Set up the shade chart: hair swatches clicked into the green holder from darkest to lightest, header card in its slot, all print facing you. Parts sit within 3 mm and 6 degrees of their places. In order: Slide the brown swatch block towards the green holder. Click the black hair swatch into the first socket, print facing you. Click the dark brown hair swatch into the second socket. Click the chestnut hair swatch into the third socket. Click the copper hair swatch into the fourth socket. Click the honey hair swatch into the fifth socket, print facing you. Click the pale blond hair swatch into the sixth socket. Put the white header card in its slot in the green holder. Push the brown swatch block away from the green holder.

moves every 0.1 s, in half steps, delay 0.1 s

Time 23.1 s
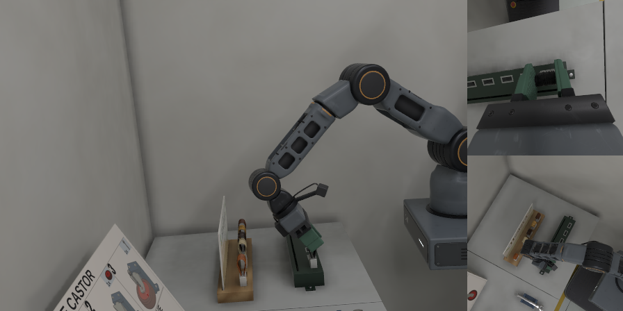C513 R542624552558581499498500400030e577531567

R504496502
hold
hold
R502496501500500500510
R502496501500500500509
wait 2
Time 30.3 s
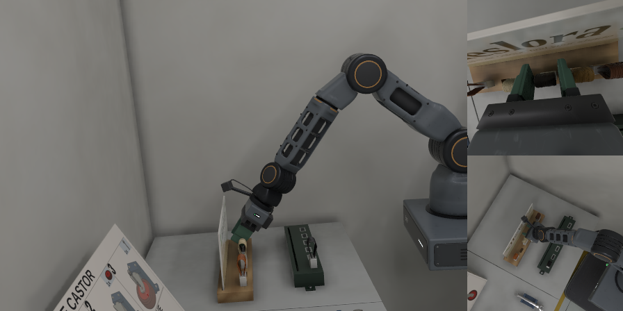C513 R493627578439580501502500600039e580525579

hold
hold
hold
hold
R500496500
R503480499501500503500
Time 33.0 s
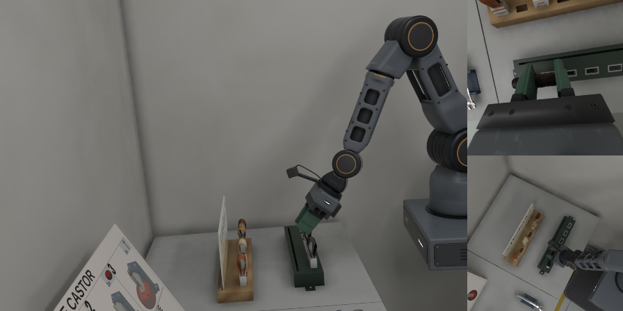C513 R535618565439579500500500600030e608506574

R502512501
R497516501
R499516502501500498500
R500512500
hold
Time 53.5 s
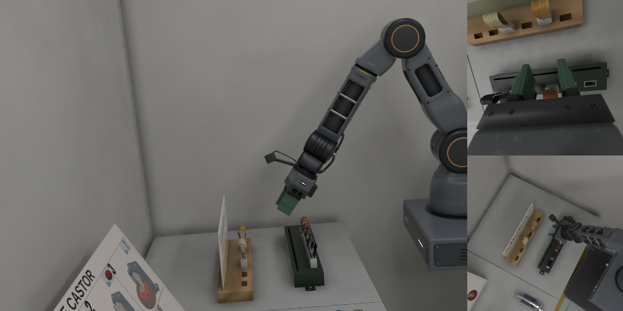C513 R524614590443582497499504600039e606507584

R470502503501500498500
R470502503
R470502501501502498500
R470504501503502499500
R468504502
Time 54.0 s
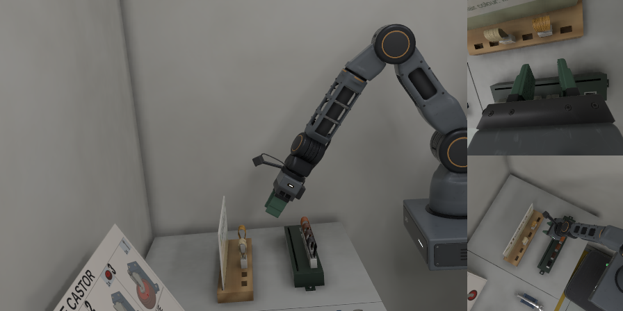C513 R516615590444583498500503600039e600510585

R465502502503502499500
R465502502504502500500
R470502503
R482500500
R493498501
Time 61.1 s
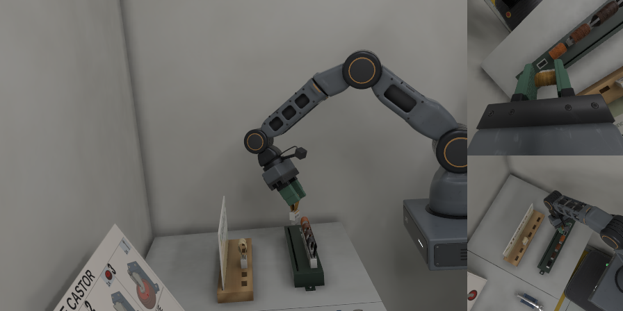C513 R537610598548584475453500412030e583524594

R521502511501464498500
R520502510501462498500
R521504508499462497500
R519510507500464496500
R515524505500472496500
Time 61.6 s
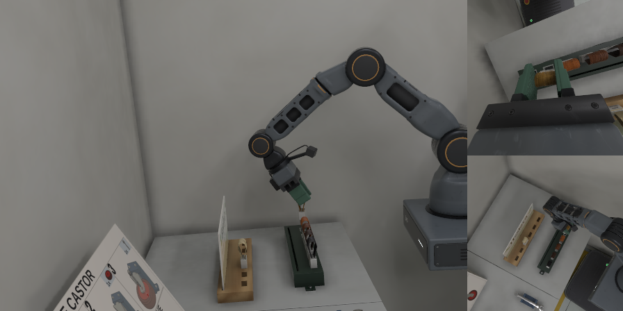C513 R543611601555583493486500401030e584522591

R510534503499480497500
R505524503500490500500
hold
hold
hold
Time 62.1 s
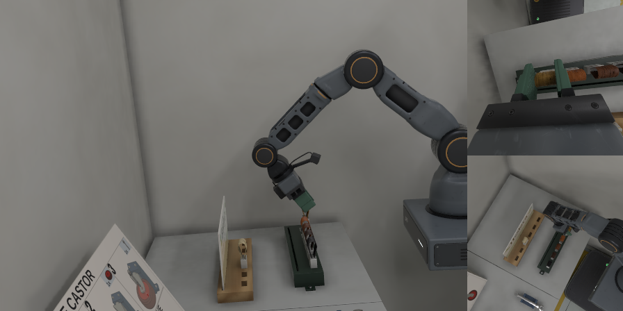C513 R545616602556583500499500400030e582524590

R494510499
R488518501
R491518500
R497512501
R500512500499500502500
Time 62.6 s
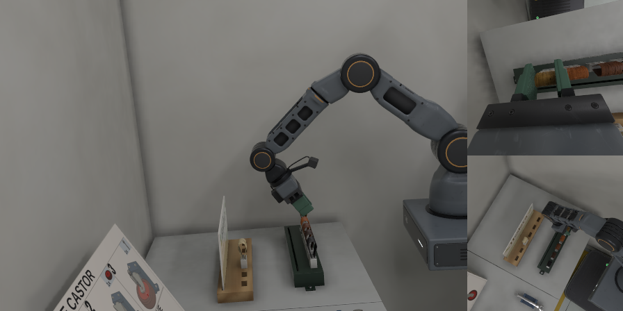C513 R543619602556583500499500400030e580526590

R500516500
R500512500
hold
hold
R500510500
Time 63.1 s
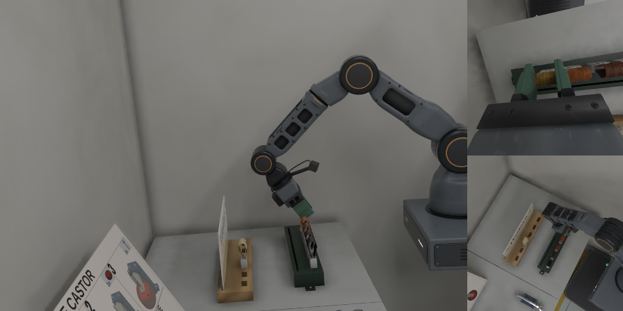C513 R543622602556583499499500400030e579527591

R500522500
R500524500
R500520500
R503520499
R504518500
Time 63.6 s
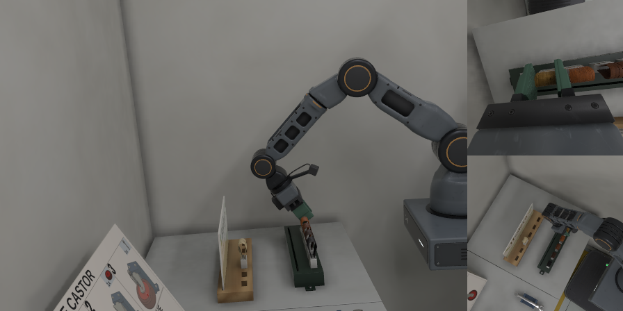C513 R543624602556583499499500400030e578528591

R504506500
R504496500
R504494500
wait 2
R503492499500500500510
R503492499500500500509
hold
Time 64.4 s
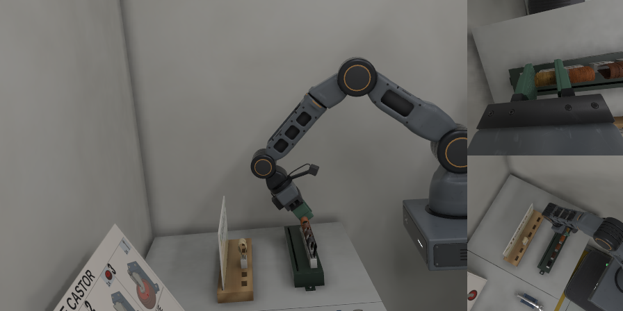C513 R543624602555583499499500400030e579528591

hold
R503496499
hold
R497486501
R496460500
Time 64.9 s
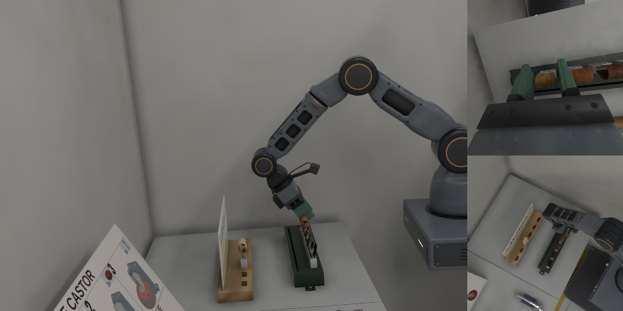C513 R543623602556583499499500400039e579527591

R495446497500506500500
R491448491500516500500
R488462487499526502500
R488482485499534502500
R488496483499538502500
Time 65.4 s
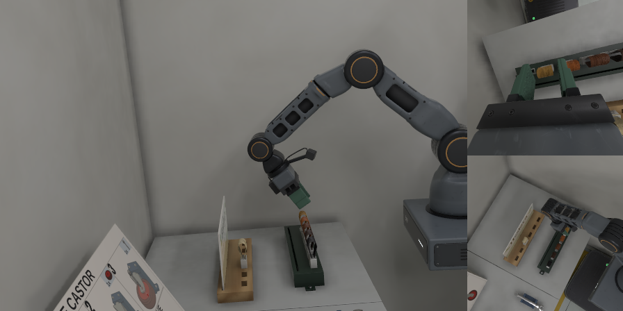C513 R541612600554584493488500401039e583523590

R488502480499540502500
R488500478498540499500
R488498478497540496500
R488500480497540496500
R487500482496538498500
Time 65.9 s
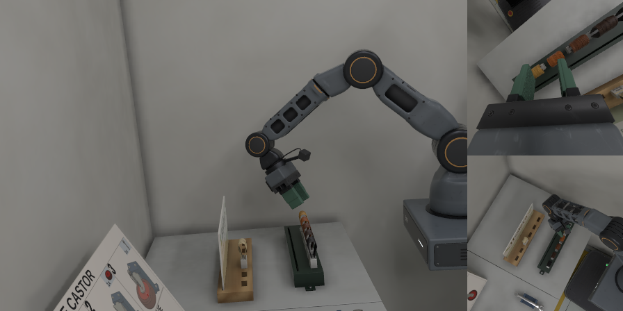C513 R538611594549583474453500412039e583524592

R487500482496538498500
R486498479496540498500
R486500479498540499500
R485500481498540499500
R484500483498540499500
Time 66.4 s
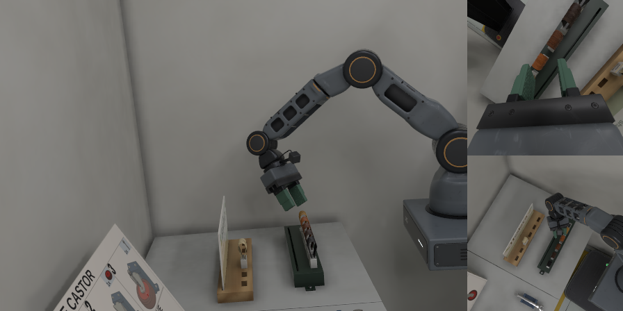C513 R534612589536582455422499437039e584523594

R484502483499538502500
R487502482499538502500
R485500481499540502500
R484502483500540500500
R484502483498540499500
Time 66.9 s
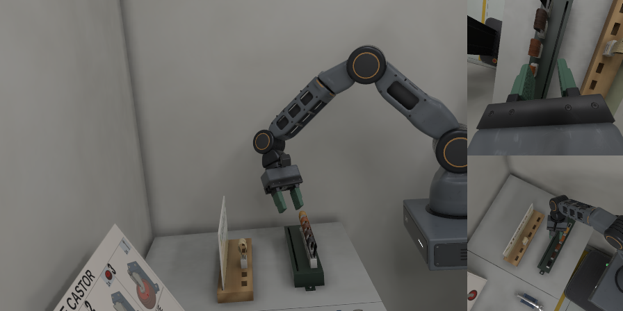C513 R530612584517582445405499469039e587520594

R484500483498540499500
R486500484498538499500
R486502484498538499500
R485502486497540501500
R485502486499540502500
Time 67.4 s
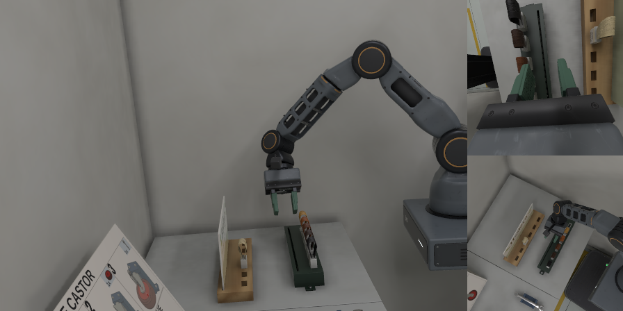C513 R526613579497581441400500505039e590517593

R485500486500540500500
R485500486500538500500
R484502487500538500500
R485502486500540500500
R485502486500540500500
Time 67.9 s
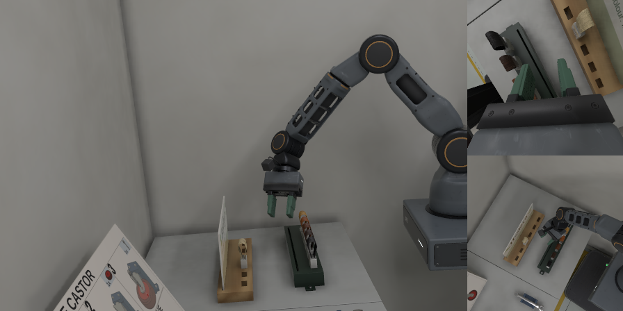C513 R522613576478581445407500537039e593515590

R485500486499538502500
R485502486500538500500
R484502487500540500500
R484500487499540502500
R484502487497540501500
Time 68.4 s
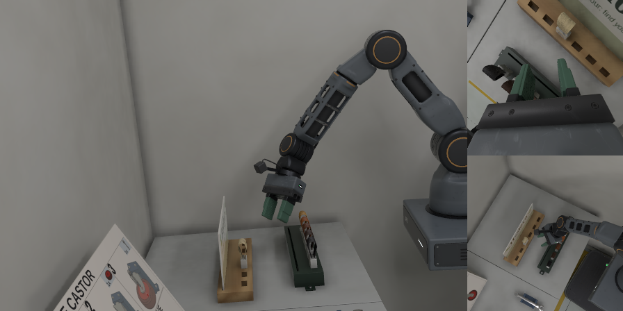C513 R518614572460581457427500568039e596512586

R484502487497538501500
R482502486499538502500
R482502486502540501500
R484502487500540500500
R484504487500540500500
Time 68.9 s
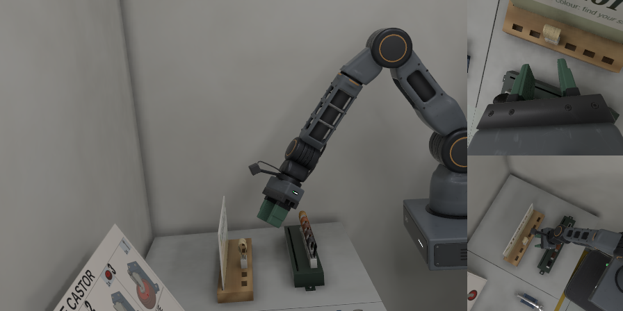C513 R513614569446580474456500590039e596512581

R484504487501538498500
R484502487501538498500
R486502488500538500500
R488502489500534500500
R490500493500524500500
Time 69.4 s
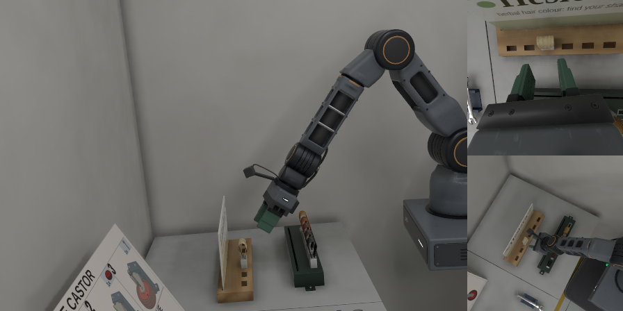C513 R509615566441581495491500600039e595513575

hold
R500500500
R500500500500500500500
hold
R488506501499500502500
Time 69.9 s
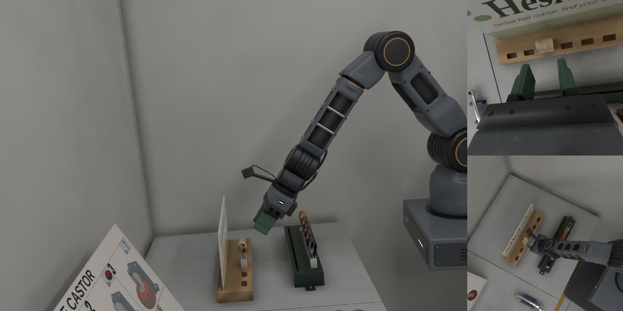C513 R508616565441581502502500600039e594513573

R470514503
R455522504501500503500
R449526503500500504500
R453528503
R463528502
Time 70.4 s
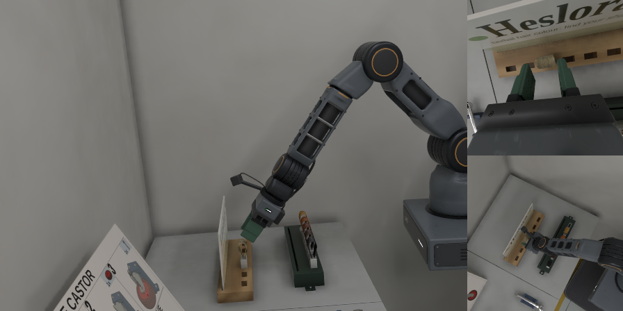C513 R499621565439579502502500600039e587519573

R475526501
R482526500
R487520500500500500500
hold
R497500501
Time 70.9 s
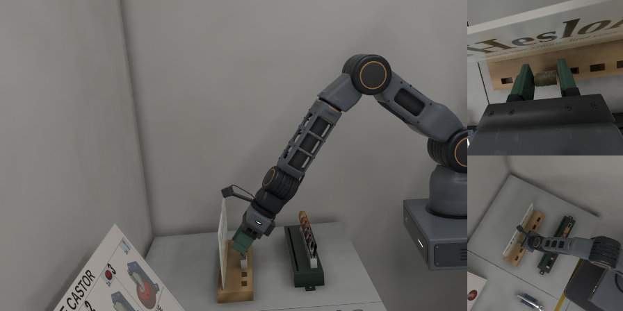C513 R493627565439580501502500600039e580526572

hold
R500500500500500500461
hold
hold
hold
hold
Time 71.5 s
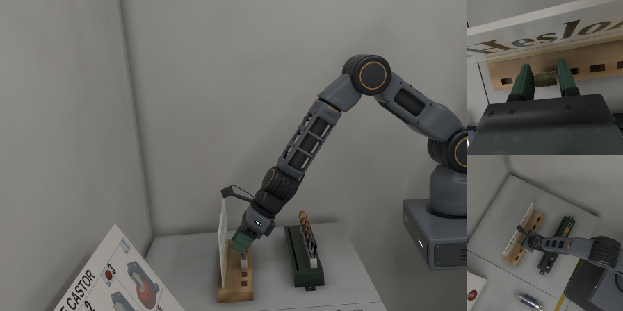C513 R493627565439579501502500600034e580526572

hold
hold
hold
R500486500
R502464501500500504500
R513448502
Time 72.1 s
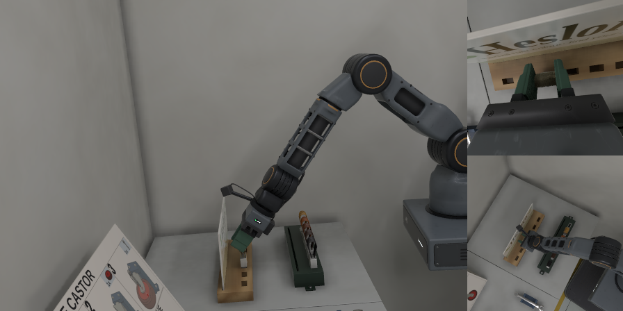C513 R493625565439579501502500600030e580525573

R529440506500498504500
R546440519
R565444540500498500500
R571458563501498498500
R567480585502496496500
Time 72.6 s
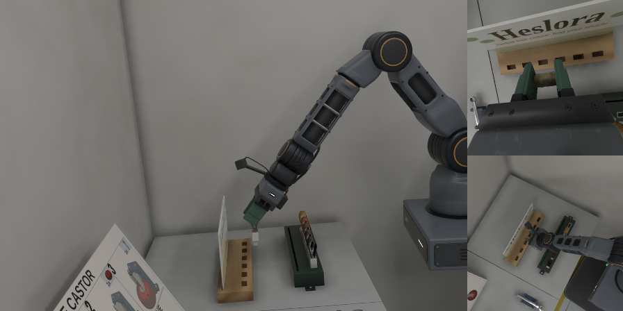C513 R504610571436577500501500600030e594513576

R557496601
R554502606500500496500
R555500604
R555498604
R554502597500502500500
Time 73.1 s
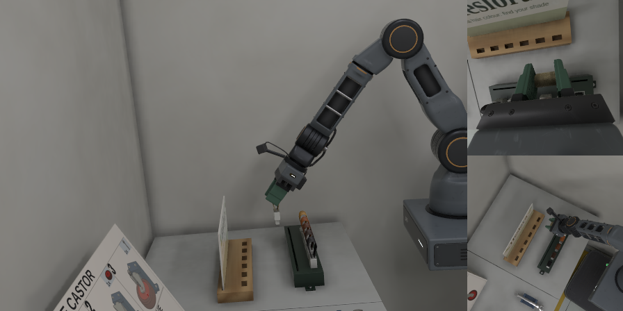C513 R519608597439579500499500600030e606507585

R552510587500504500500
R546520564
R541530534499502502500
R532536512
R527538500503500499500
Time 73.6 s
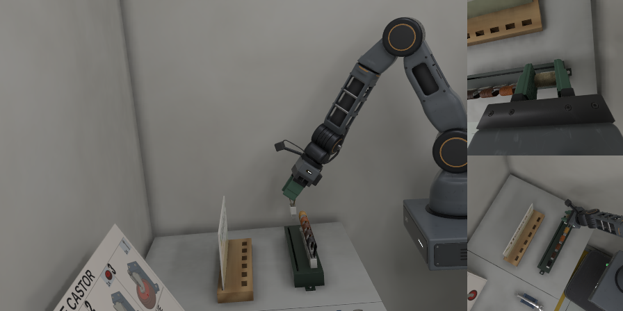C513 R532612614438578500502501600030e610506593

R519530498503500499500
R510514498
hold
hold
hold
R506506501501500498500
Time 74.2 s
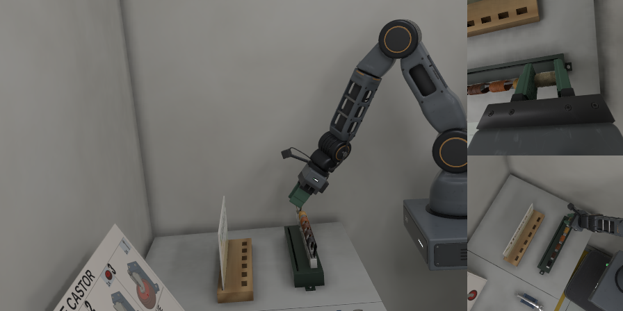C513 R535617614438578501502500600030e608507594

R512512499502500496500
R507514499
R500512500499500497500
R497516501499498497500
R500518500
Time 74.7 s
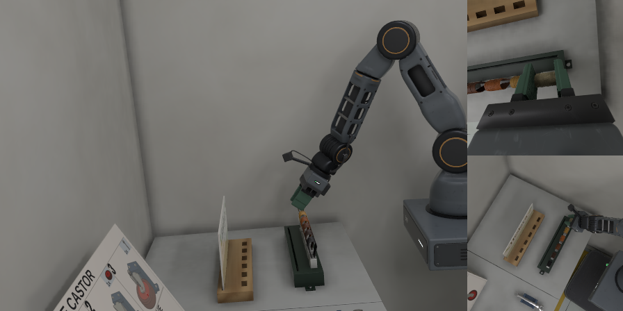C513 R536620614439580501501500600030e606508595

R500510500501500498500
hold
hold
R500500500
R500502500
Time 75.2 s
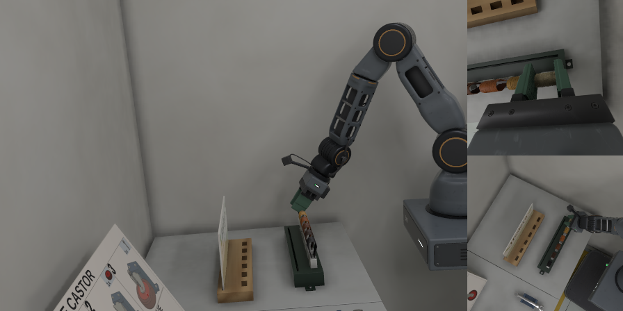C513 R536622614440580501501499600030e605509595

R500512500
R500520500
R500522500
R500520500
hold
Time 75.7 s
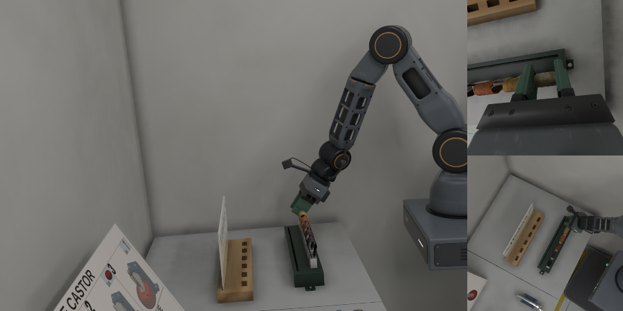C513 R536625614439580501501499600030e602510597

hold
R500504500499500497500
R500494500
R498492499
hold
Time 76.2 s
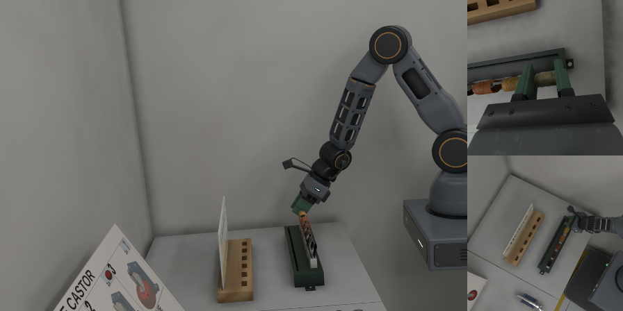C513 R536625614440580501501500600030e603510597

hold
R498490499502500501510
R498490499502500501509
hold
hold
R500496500500500500500
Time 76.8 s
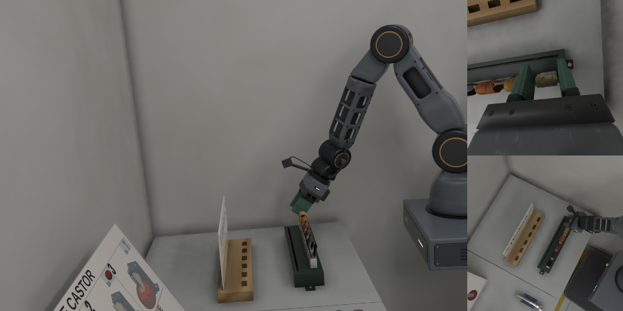C513 R536623614440580501501499600039e603510596

R496476500498500504500
R489450499499502506523
R479436492502508505500
R467438485502516501500
R455450477502526496500
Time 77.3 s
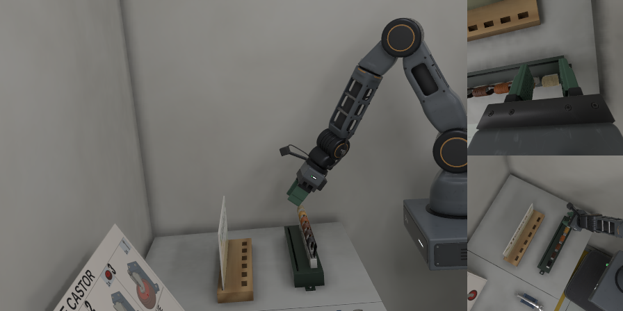C513 R532612612438578505507499600052e610505591

R451464473501534494500
R453472469499538493500
R454474472500538496500
R457476474501538498500
R459478475500538500500
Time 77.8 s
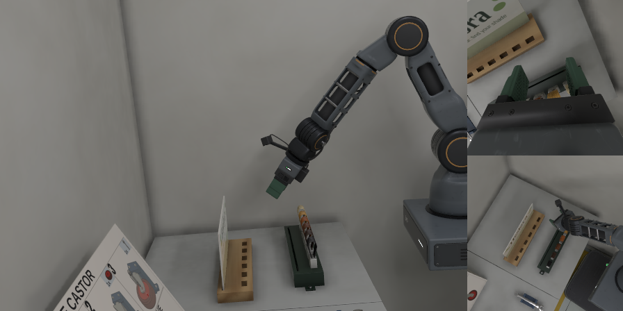C513 R521604606446581523536497593062e609506585

R460478473500538500500
R460480473501536498500
R459484475499536497500
R459488475501538498500
R462488474503538499500
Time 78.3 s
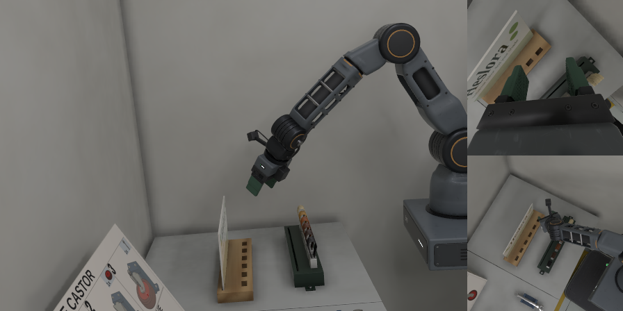C513 R510599599459582540566496575062e601509580

R462490474503538499500
R460492473503536499500
R459494475503536499500
R460496473504538500500
R462498474504538500500
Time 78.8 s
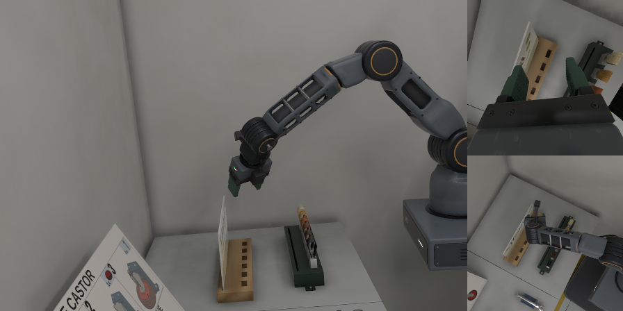C513 R499597592476580554588494547062e588518575

R460500473502538501500
R460500473501536503500
R462500474500536504500
R463498475499536506500
R469498477498532508500
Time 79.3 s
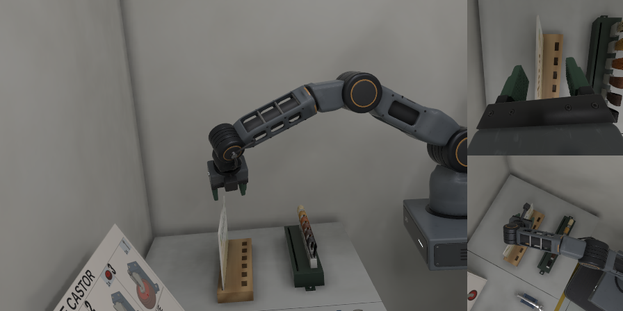C513 R488596585495579561599495514062e573535569

R474500480498524508500
R485500490499514506500
R495500497
hold
hold
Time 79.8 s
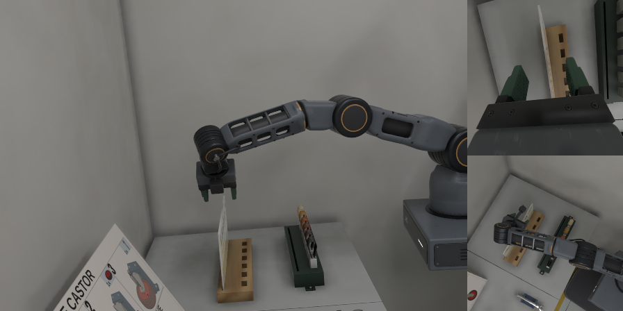C513 R484596581501580560600500499062e566549567

R497520505
R496540512
R496552512
R499550506
R499544502
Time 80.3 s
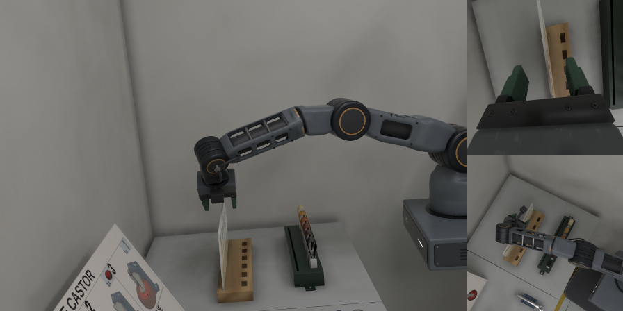C513 R483605583501580560600500499062e565551567

R500536500
R500522500
hold
hold
R500498500500500500460
R500500500500500500460
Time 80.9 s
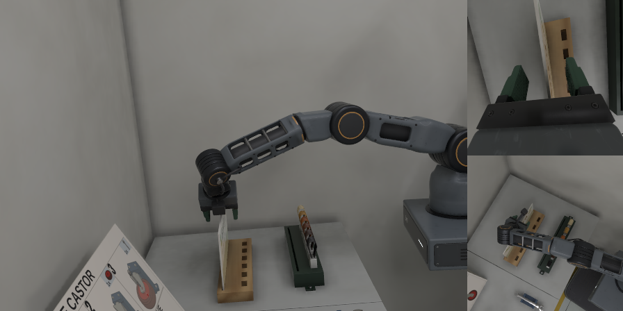C513 R483611583501580560600500499062e564553567

R500500500500500500460
R500500500500500500460
R500500500500500500460
R500500500500500500460
hold
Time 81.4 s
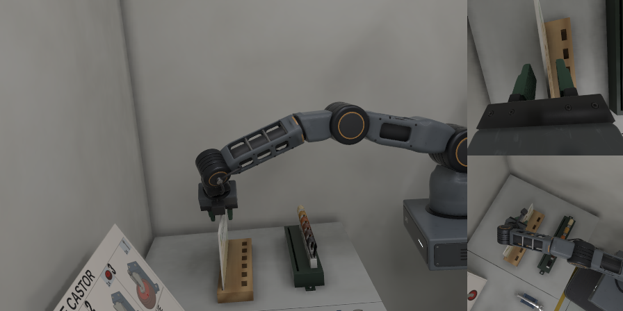C513 R483611583501580560600500499030e564553567

hold
hold
hold
R500496500
R500476500
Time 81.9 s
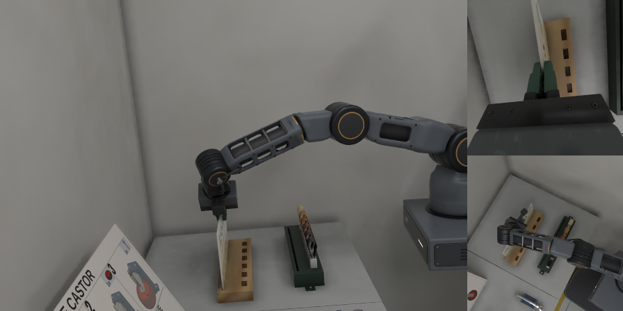C513 R483611583501580560600500499003e564553567

R502452501
R514444503501500498500
R529450508500500496500
R548464511
R566478516501500498500
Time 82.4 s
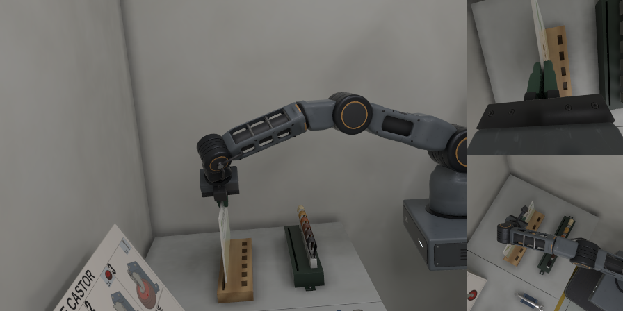C513 R488599584502580560600498499003e570541569

R579488517
R584492520500500500500
R584496520497500501500
R581502521496500500500
R579508522496502500500
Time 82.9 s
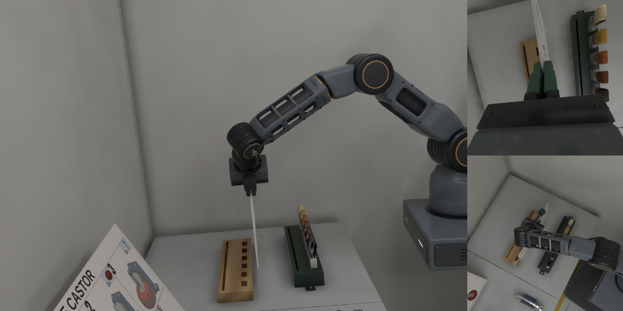C513 R507597589501580560600499500003e582523571

R574510522496502500500
R565510517
R552508513497500501500
R529504508
hold
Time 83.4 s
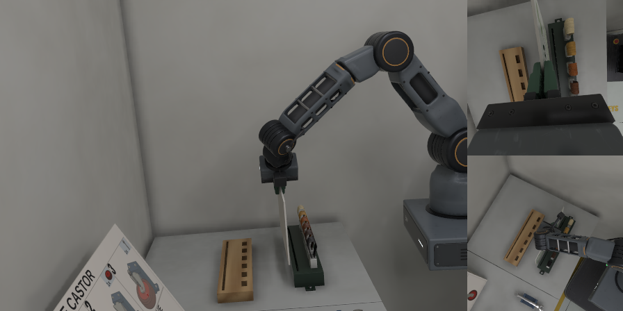C513 R525600594501582558600500499003e595513574

hold
hold
R509506500
R516512499
R514510498
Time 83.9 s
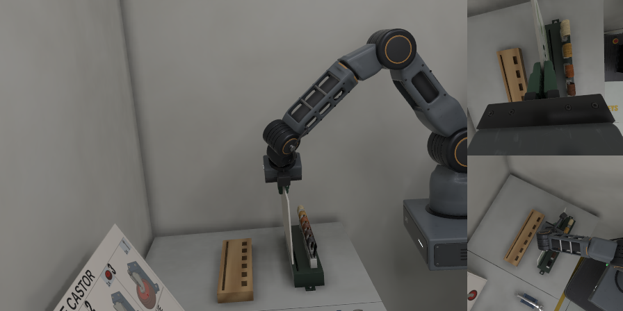C513 R527600594501582558600500499003e596512575

R509508500
R504508502498502499500
R501510503
R499510506500500500500
R499508511
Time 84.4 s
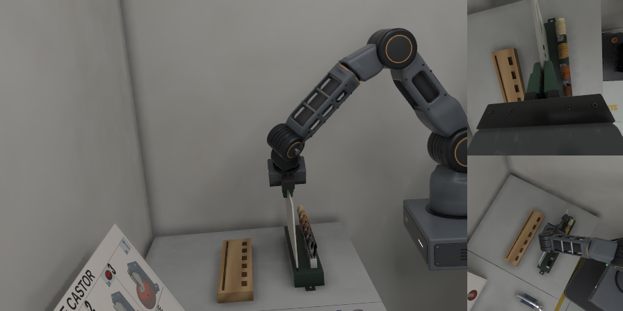C513 R529603594501582557600499498003e596512575

R500504509
hold
hold
R499506502
R499510502
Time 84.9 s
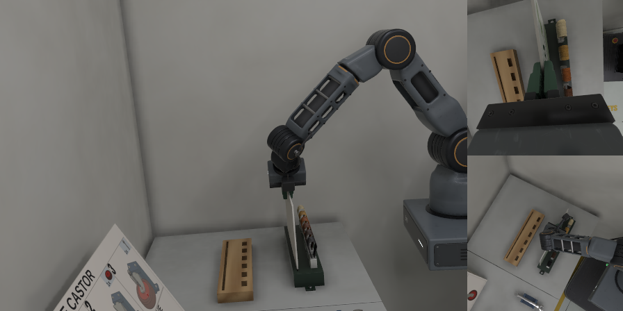C513 R529604596501582557600499499003e596512575

R499514502
R501514498504500500500
R500514496506500501500
R501516494506500501500
R500514496504500500500
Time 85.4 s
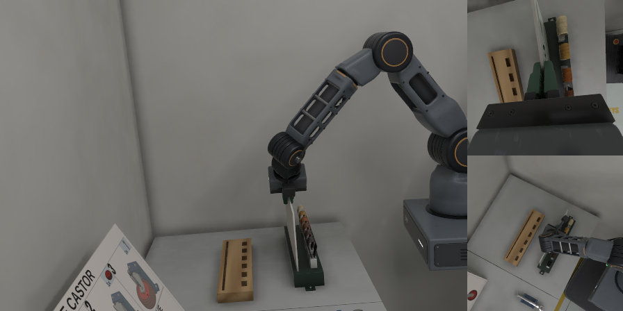C513 R529608595501581559600499499003e594514574

R499508497
hold
hold
R500506500500500500523
hold
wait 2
